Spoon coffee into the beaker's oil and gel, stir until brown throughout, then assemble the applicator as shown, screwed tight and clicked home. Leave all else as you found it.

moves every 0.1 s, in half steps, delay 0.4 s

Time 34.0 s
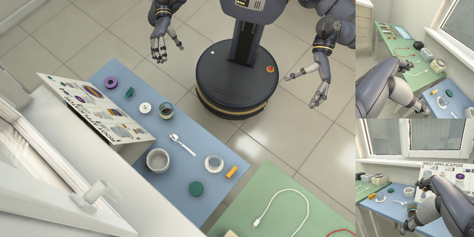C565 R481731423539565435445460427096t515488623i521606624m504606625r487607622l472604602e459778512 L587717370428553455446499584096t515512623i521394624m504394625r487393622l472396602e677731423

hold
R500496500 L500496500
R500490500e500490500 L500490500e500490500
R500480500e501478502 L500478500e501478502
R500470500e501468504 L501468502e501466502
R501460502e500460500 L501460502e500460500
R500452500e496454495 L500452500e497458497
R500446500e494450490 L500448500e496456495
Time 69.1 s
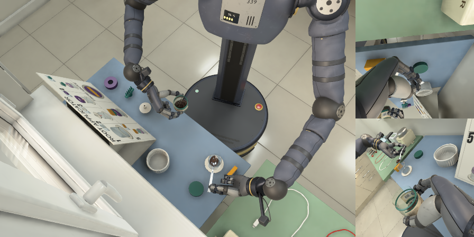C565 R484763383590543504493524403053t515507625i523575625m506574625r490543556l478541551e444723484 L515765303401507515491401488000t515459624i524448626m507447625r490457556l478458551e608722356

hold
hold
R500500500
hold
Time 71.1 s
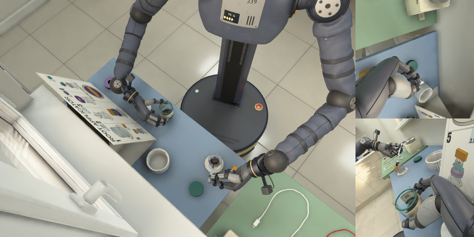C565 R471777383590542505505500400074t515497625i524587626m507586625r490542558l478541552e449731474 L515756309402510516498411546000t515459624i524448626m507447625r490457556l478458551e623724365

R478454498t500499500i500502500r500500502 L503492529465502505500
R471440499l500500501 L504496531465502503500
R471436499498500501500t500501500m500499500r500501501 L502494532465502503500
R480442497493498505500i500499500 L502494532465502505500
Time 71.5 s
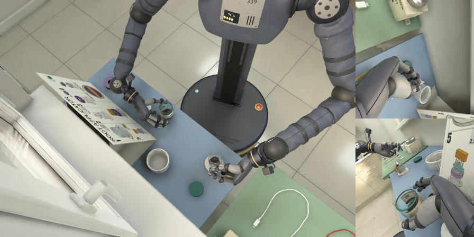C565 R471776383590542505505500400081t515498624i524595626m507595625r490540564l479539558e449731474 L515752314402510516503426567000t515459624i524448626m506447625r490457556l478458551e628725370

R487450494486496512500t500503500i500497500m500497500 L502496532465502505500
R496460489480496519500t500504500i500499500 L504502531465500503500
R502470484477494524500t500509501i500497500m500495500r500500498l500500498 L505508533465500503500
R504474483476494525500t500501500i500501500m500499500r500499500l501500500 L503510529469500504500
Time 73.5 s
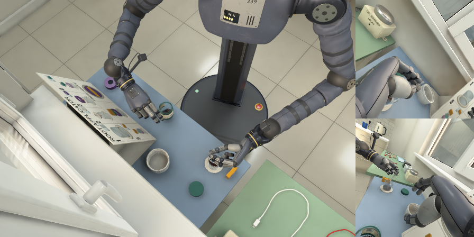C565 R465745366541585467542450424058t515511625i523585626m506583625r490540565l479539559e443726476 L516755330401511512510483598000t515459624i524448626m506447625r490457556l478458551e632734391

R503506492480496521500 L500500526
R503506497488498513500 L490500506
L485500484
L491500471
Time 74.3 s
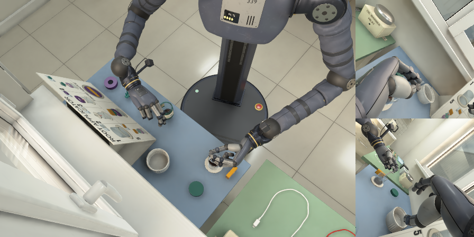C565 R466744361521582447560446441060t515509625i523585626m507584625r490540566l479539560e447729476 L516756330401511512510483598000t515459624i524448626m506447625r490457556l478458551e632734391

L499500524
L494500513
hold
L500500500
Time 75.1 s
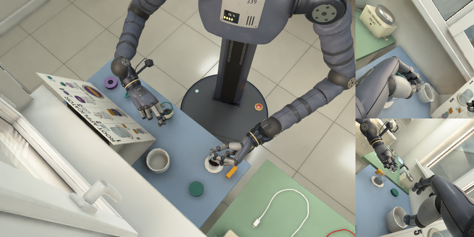C565 R466744361521582447560446441060t515509625i523585626m507584625r490540566l479539560e447729476 L517756332401511512510483598000t515459624i524447626m506447625r490457556l478458551e633734393

L487502479
L497500467
L510500477
L517500506
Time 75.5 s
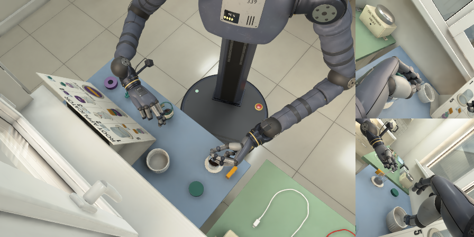C565 R466745361521582447560446441060t515509625i523585626m507584625r490540566l479539560e447729476 L517756331401511512510483598000t515459624i524447626m506447625r490457556l478458551e633733392

L515500533
L505498543
L491498525
L482500492
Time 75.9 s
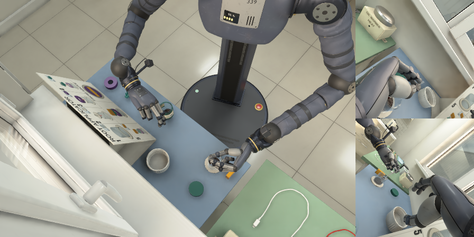C565 R466745361521582447560446441060t515509625i523585626m507584625r490540566l479539560e447729476 L517756327401511512510483598000t515459624i524447626m506447625r490457556l478458551e632732387

L485502467
L496500458
L509500475
L518500508
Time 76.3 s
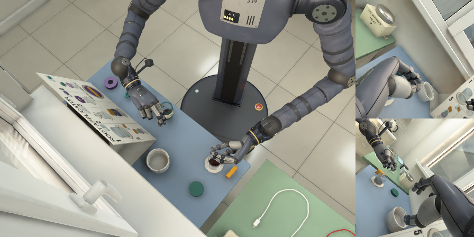C565 R466744361521582447560446441060t515509625i523585626m507584625r490540566l479539560e447729476 L517756333401511512510483598000t515459624i524447626m506447625r490457556l478458551e633734394

L515500533
L506498541
L491498525
L483500494
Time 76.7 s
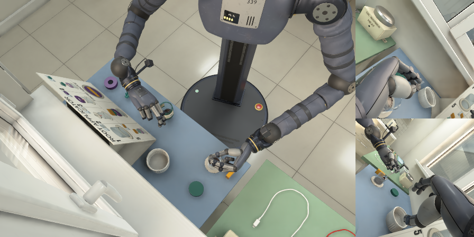C565 R466745360521582447560446441060t515509625i523585626m507584625r490540566l479539560e447729476 L517756327401511512510483598000t515459624i524447626m506447625r490457556l478458551e632732387

L485502467
L496500458
L509500475
L518500508
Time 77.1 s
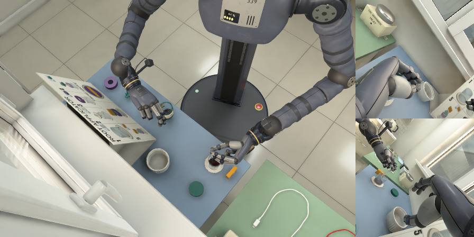C565 R466744361521582447560446441060t515509625i523585626m507584625r490540566l479539560e447729476 L517756333401511512510483598000t515459624i524447626m506447625r490457556l478458551e633734394

L515500533
L504498542
L491498525
L483500494
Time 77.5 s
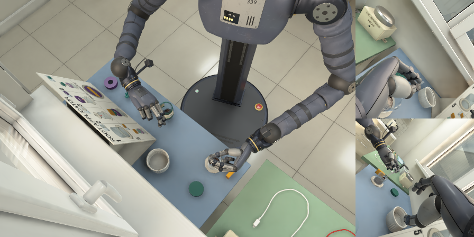C565 R466745360521582447560446441060t515509625i523585626m507584625r490540566l479539560e447729476 L517756327401511512510483598000t515459624i524447626m506447625r490457556l478458551e632732387

L485502467
L495500457t500487495
L509500475
L518500508
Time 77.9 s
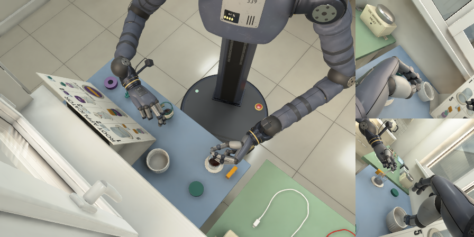C565 R466744361521582447560446441060t515509625i523585626m507584625r490540566l479539560e447729476 L518756333401511512510483598000t515459624i524447626m506447625r490457556l478458551e633734394

L515500533
L506498541
L491498525
L483500494
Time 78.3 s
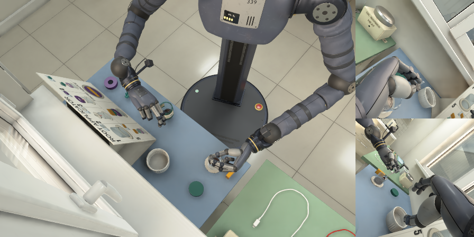C565 R466745360521582447560446441060t515509625i523585626m507584625r490540566l479539560e447729476 L517756327401511512510483598000t515459624i524448626m506447625r490457556l478458551e631732387

L485502467
L496500458
L509500475
L518500508
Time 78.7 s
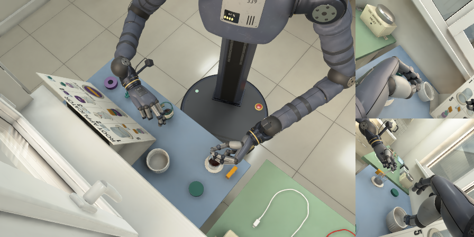C565 R466744361521582447560446441060t515509625i523585626m507584625r490540566l479539560e447729476 L517756333401511512510483598000t515459624i524448626m506447625r490457556l478458551e633734394

L515500533
L504498542
L491498525
L483500494
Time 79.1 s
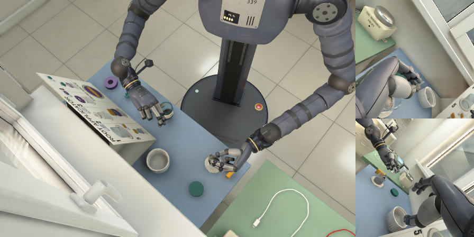C565 R466745360521582447560446441060t515509625i523585626m507584625r490540566l479539560e447729476 L517756327401511512510483598000t515459624i524448626m506447625r490457556l478458551e632732387

L485502467
L495500457
L509500475
L518500508
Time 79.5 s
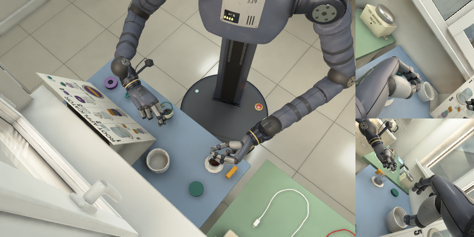C565 R466744361521582447560446441060t515509625i523585626m507584625r490540566l479539560e447729476 L517756333401511512510483598000t515459624i524447626m506447625r490457556l478458551e633734394

L514500529
L503498529
L495498519
hold
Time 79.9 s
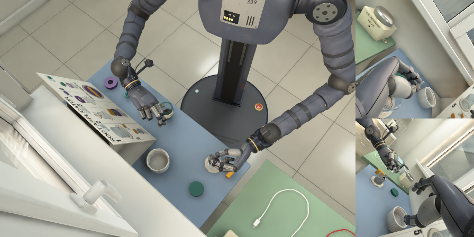C565 R466745360521582447560446441060t515509625i523585626m507584625r490540566l479539560e447729476 L517756327401511512510483598000t515459624i524448626m506447625r490457556l478458551e631732387

L498500501
hold
hold
L491500495
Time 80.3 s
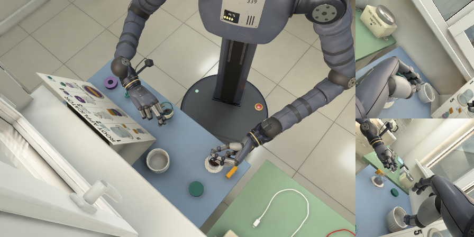C565 R466745361521582447560446441060t515509625i523585626m507584625r490540566l479539560e447729476 L518756332401511512510483598000t515459624i524448626m506447625r490457556l478458551e633733392

L485500484
L491500471
L503500469
L513500490
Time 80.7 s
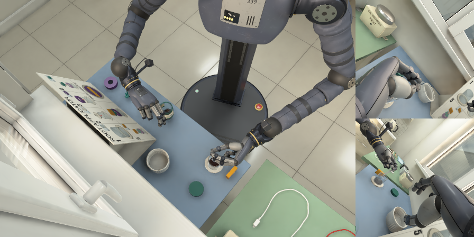C565 R466744361521582447560446441060t515509625i523585626m507584625r490540566l479539560e447729476 L517756332401511512510483598000t515459624i524448626m506447625r490457556l478458551e633734393

L519500520
L513500538
L499498539
L485500510
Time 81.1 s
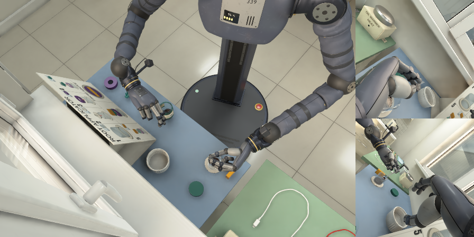C565 R465745361521582447560446441060t515509625i523585626m507584625r490540566l479539560e447729476 L516756326401511512510483598000t515459624i524448626m506447625r490457556l478458551e631733388

L481500480
L491500461
L502500462
L515500490t502487495
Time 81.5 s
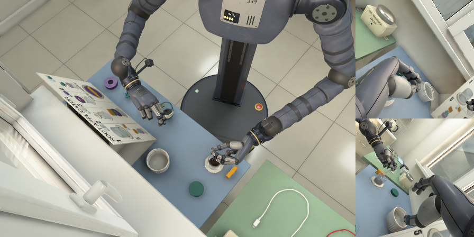C565 R466744361521582447560446441060t515509625i523585626m507584625r490540566l479539560e447729476 L518756333401511512510483598000t515459624i524448626m506447625r490457556l478458551e633733394

L517500521
L511500539
L498498538
L487500510
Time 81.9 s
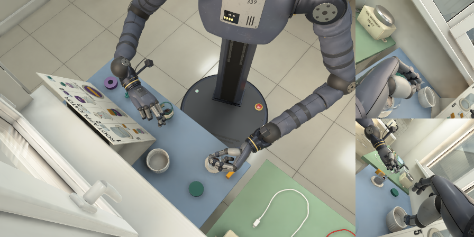C565 R466745361521582447560446441060t515509625i523585626m507584625r490540566l479539560e447729476 L516756326401511512510483598000t515459624i524448626m506447625r490457556l478458551e631733388

L481500480
L489500461
L502500462
L515500490
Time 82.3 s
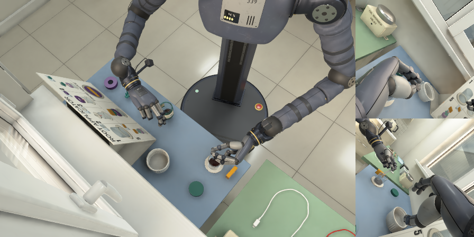C565 R466744361521582447560446441060t515509625i523585626m507584625r490540566l479539560e447729476 L518756333401511512510483598000t515459624i524447626m506447625r490457556l478458551e633734394

L520500522
L512500540
L498498538
L485498510
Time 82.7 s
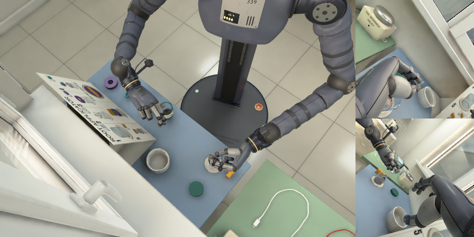C565 R465745361521582447560446441060t515509625i523585626m507584625r490540566l479539560e447729476 L516756326401511512510483598000t515459624i524447626m506447625r490457556l478458551e631733388

L480500478
L488500460
L502500462
L516500491
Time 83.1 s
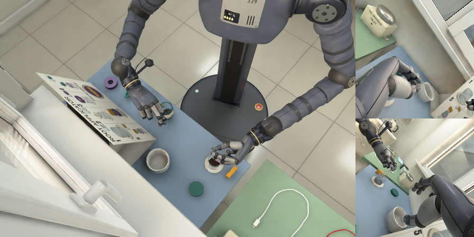C565 R466744361521582447560446441060t515509625i523585626m507584625r490540566l479539560e447729476 L518756333401511512510483598000t515459624i524447626m506447625r490457556l478458551e633734394

L520500522
L511500539
L498498538
L485500510
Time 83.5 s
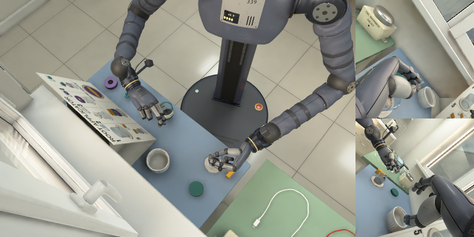C565 R466745361521582447560446441060t515509625i523585626m507584625r490540566l479539560e447729476 L516756326401511512510483598000t515459624i524447626m506447625r490457556l478458551e631733388

L481502480
L491500461
L502500462
L513500490
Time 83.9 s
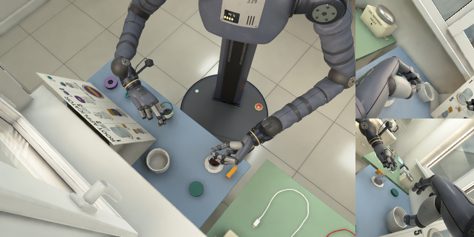C565 R466744361521582447560446441060t515509625i523585626m507584625r490540566l479539560e447729476 L518756333401511512510483598000t515459624i524447626m506447625r490457556l478458551e633734394

L519500520
L511500539
L498498538
L487498510
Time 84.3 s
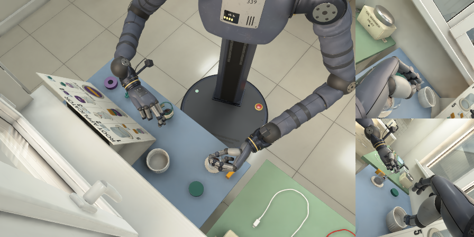C565 R465745361521582447560446441060t515509625i523585626m507584625r490540566l479539560e447729476 L516756327401511512510483598000t515459624i524447626m506447625r490457556l478458551e631733388

L483500479
L489500461
L502500462
L513500490
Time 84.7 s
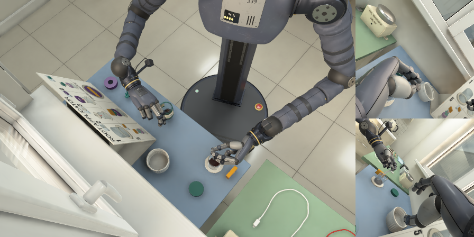C565 R466744361521582447560446441060t515509625i523585626m507584625r490540566l479539560e447729476 L518756333401511512510483598000t515459624i524447626m506447625r490457556l478458551e633734394

L517500521
L509500533
L498498527
L494500513
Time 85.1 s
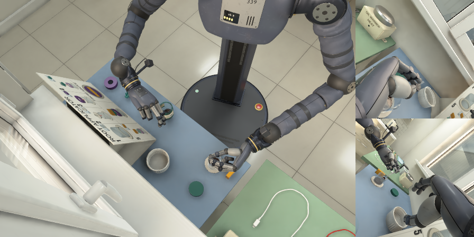C565 R466745361521582447560446441060t515509625i523585626m507584625r490540566l479539560e447729476 L516756326401511512510483598000t515459624i524447626m506447625r490457556l478458551e631733388

hold
hold
hold
hold
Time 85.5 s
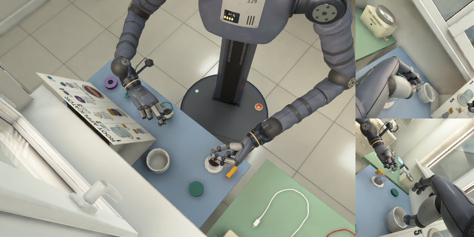C565 R466744361521582447560446441060t515509625i523585626m507584625r490540566l479539560e447729476 L518756332401511512510483598000t515459624i524447626m506447625r490457556l478458551e633733393

L491500493
L485500484
L491498471
L504500466
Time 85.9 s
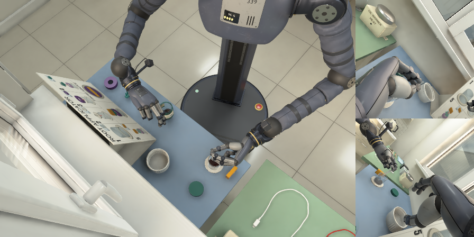C565 R466744361521582447560446441060t515509625i523585626m507584625r490540566l479539560e447729476 L518756332401511512510483598000t515459624i524447626m506447625r490457556l478458551e633734393

L515500490
L520500522
L512500540
L498498538
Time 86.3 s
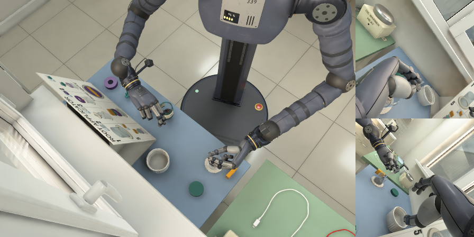C565 R465745361521582447560446441060t515509625i523585626m507584625r490540566l479539560e447729476 L516756328401511512510483598000t515459624i524447626m506447625r490457556l478458551e631734390

L485500510
L480500478
L488500460
L502500462
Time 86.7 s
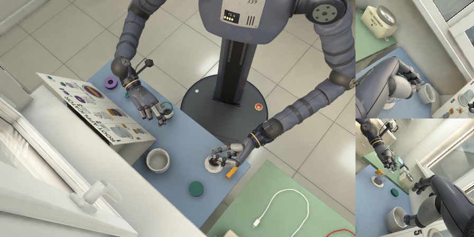C565 R466744361521582447560446441060t515509625i523585626m507584625r490540566l479539560e447729476 L519756332401512512510483598000t515459624i524447626m506447625r490457556l478458551e634733392

L516500491
L520498522
L511500539
L498500538
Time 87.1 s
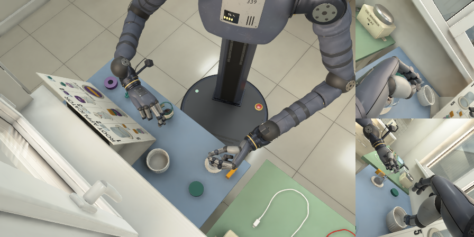C565 R465745361521582447560446441060t515509625i523585626m507584625r490540566l479539560e447729476 L516756327401511512510483598000t515459624i524447626m506447625r490457556l478458551e631734390

L485500510
L481500480
L489500461
L502500462
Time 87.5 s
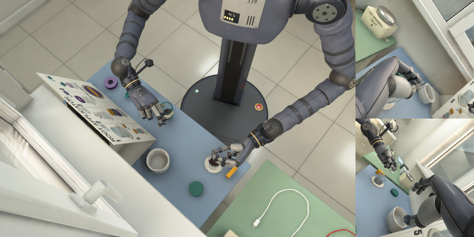C565 R466744361521582447560446441060t515509625i523585626m507584625r490540566l479539560e447729476 L518756332401512512510483598000t515459624i524447626m506447625r490457556l478458551e633733392

L515500490
L519500520
L511500539
L499498539
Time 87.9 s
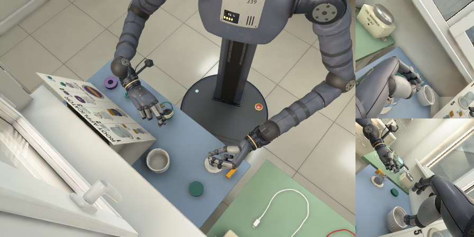C565 R465745361521582447560446441060t515509625i523585626m507584625r490540566l479539560e447729476 L516756328401511512510483598000t515459624i524447626m506447625r490457556l478458551e631734390

L487500510
L481500480
L489500461
L502500462
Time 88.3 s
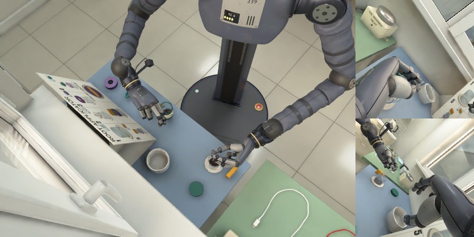C565 R466744361521582447560446441060t515509625i523585626m507584625r490540566l479539560e447729476 L518756332401511512510483598000t515459624i524447626m506447625r490457556l478458551e633733392

L515500490
L519500520
L511500539
L498498538
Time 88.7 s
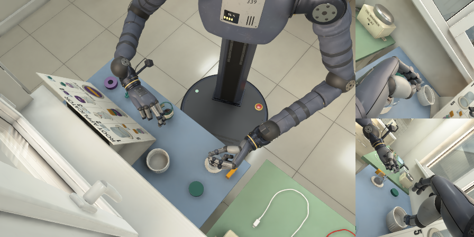C565 R465745361521582447560446441060t515509625i523585626m507584625r490540566l479539560e447729476 L516756328401511512510483598000t515459624i524447626m506447625r490457556l478458551e631734390

L485500510
L481500480
L489500461
L502500462t500487495m499506497
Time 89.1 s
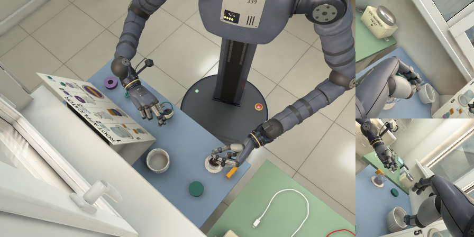C565 R466744361521582447560446441060t515509625i523585626m507584625r490540566l479539560e447729476 L518756332401511512510483598000t515459624i524447626m506447625r490457556l478458551e634733392

L515500490
L520500522
L512500540
L498498538
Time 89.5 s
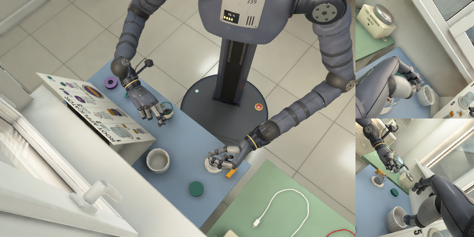C565 R465745361521582447560446441060t515509625i523585626m507584625r490540566l479539560e447729476 L516756328401511512510483598000t515459624i524447626m506447625r490457556l478458551e631734390

L485500510
L481500480
L489500461
L501500461
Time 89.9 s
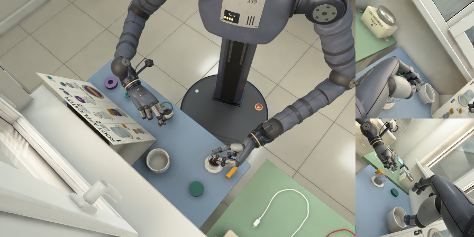C565 R466744361521582447560446441060t515509625i523585626m507584625r490540566l479539560e447729476 L518756332401512512510483598000t514459624i524448626m506447625r490457556l478458551e634733392

L515500490
L519500520
L509500533
L495498526
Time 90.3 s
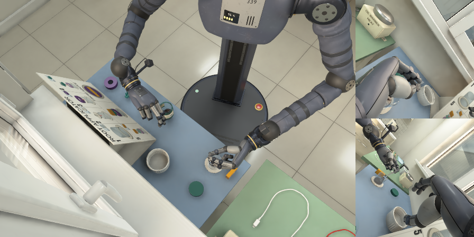C565 R465745361521582447560446441060t515509625i523585626m507584625r490540566l479539560e447729476 L516756328401511512510483598000t514459624i524448626m506447625r490457556l478458551e631734390

L494500513
hold
L500500500
hold
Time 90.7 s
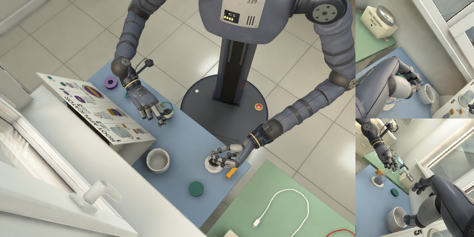C565 R466744361521582447560446441060t515509625i523585626m507584625r490540566l479539560e447729476 L518756331401511512510483598000t514459624i524448626m506447625r490457556l478458551e633733391

hold
L491500493
L485500484
L491500473
